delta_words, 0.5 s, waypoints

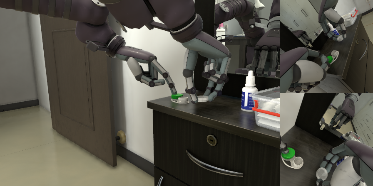R 136 137 565, 0 100 3, 89 -1 46, 23, tips 15 23 139, 24 61 141, 6 60 139, -9 36 58, -23 35 52. L 21 158 689, 25 97 -5, -95 25 16, 0, tips 35 -89 105, 29 -111 143, 5 -31 67, -9 -29 61, -21 -31 56. Camera 789, -1 21 98, 100 4 0

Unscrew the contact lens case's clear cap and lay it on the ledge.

R right 5 down 18 near 9 cw 1 close 15t500511498i499494498m500496498r500500500l500500500 L left 2 near 1 tipaway 1 tipleft 4t500500500i498518503m500500500r500500500l500500500
